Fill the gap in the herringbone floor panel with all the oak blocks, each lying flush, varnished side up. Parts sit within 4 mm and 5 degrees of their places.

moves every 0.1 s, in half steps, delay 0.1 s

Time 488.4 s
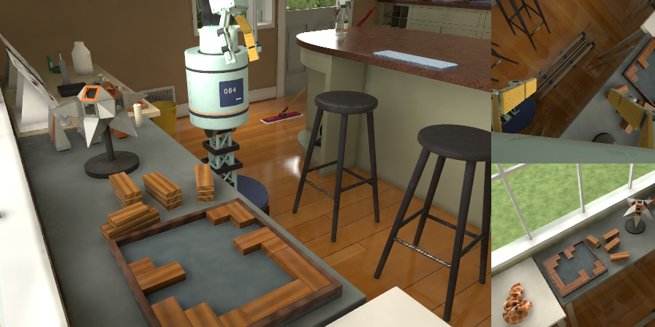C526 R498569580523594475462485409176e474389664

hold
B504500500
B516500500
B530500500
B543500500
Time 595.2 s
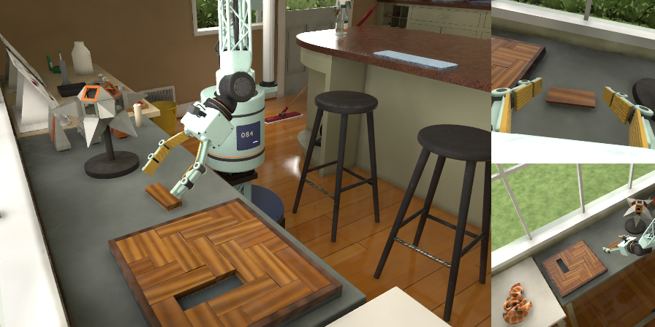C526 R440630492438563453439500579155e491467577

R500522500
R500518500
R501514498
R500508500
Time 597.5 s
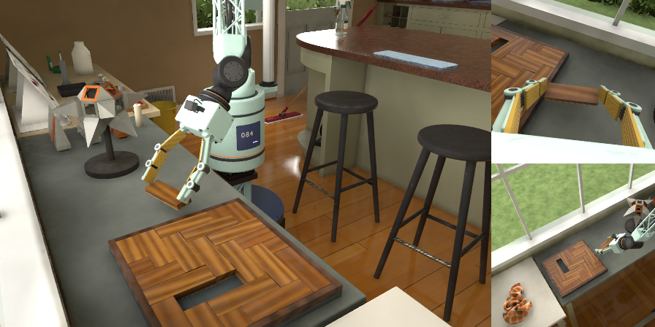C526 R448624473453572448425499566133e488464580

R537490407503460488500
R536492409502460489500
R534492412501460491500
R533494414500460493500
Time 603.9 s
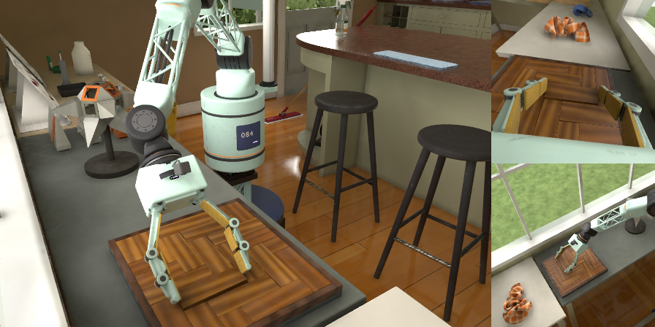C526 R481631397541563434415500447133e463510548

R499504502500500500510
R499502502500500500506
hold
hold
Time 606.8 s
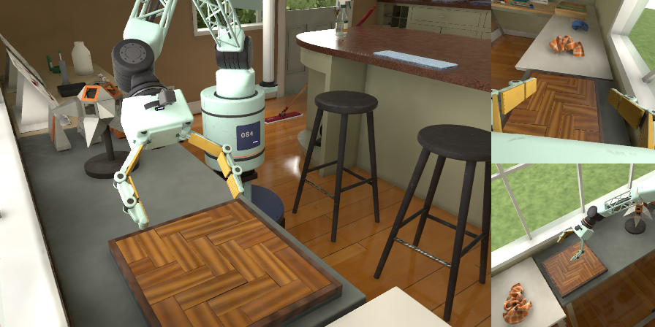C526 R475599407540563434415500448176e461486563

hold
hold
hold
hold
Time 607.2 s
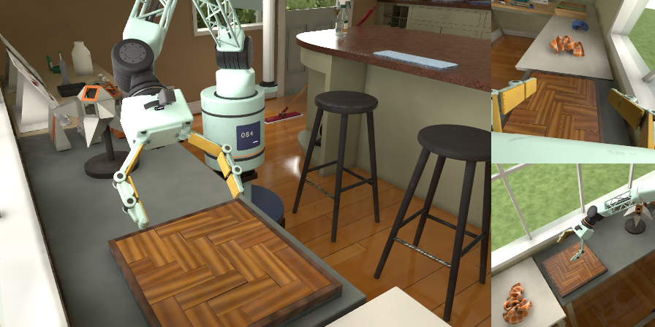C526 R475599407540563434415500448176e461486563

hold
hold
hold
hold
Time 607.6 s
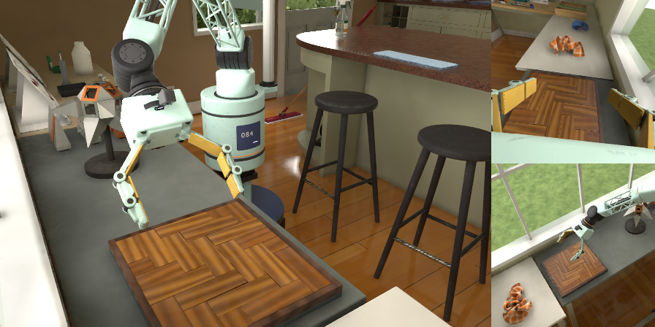C526 R475599407540563434415500448176e461486563

done
